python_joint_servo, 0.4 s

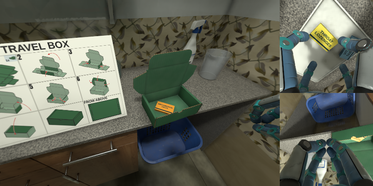R joints 20 35 -42 144 23 -114 9, 318 -197 177, 41 0 -91, 52 82 24, 7, tips 0 -10 123, 10 0 127, 0 10 123, -10 0 123. L joints -10 51 27 79 50 -95 -4, 247 689 83, 0 0 -100, -91 -41 0, 59, tips 0 36 123, 47 0 123, 0 -36 123, -48 0 123. Torso joints 617. Base. Head 12 42. Camera 158 17 358, 73 16 -67, 21 -98 0
right.servo_j([0.341, 0.612, -0.726, 2.507, 0.394, -1.991, 0.153])
right.gripper.move(0.007)
right.move_thumb(0.000, -0.010, 0.123)
right.move_index(0.010, 0.000, 0.127)
right.move_middle(0.000, 0.010, 0.123)
right.move_ring(-0.010, 0.000, 0.123)
left.servo_j([-0.167, 0.897, 0.467, 1.388, 0.873, -1.658, -0.062])
left.gripper.move(0.059)
left.move_thumb(0.000, 0.036, 0.123)
left.move_index(0.047, 0.000, 0.123)
left.move_middle(0.000, -0.036, 0.123)
left.move_ring(-0.048, 0.000, 0.123)
torso.move(0.617)
base.move(0.000, 0.000, 0.000)
head.move(0.211, 0.733)

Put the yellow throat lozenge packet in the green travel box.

right.servo_j([0.341, 0.612, -0.726, 2.508, 0.394, -1.991, 0.154])
right.move_thumb(0.000, -0.011, 0.123)
right.move_index(0.009, 0.000, 0.127)
left.servo_j([-0.158, 0.865, 0.429, 1.328, 0.846, -1.584, -0.108])
left.move_index(0.048, 0.000, 0.123)
left.move_ring(-0.047, 0.000, 0.123)
